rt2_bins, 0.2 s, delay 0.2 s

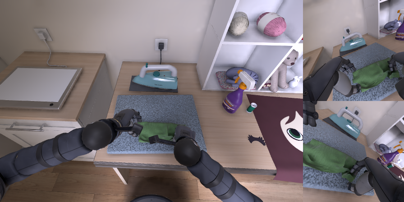R 392 -110 790, 6 2 -100, 96 -28 5, 29, tips 15 25 124, 24 69 125, 6 69 125, -10 40 66, -22 39 59. L 417 55 870, 9 -35 -93, -99 4 -11, 45, tips 15 -17 124, 21 -77 125, 4 -77 125, -13 -78 122, -28 -79 110. Base. Head 0 50. Camera 127 1 1379, 64 0 -77, 0 -100 0

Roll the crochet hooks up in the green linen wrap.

0 128 128 127 128 128 128 175 128 128 128 128 128 128 128 128 128 128 128 128 128 128 128 128 128 128 128 128 128 135 128 128 128 128 128 128 128 128 128 128 128 128 128 128 128 128 128 128 128 128
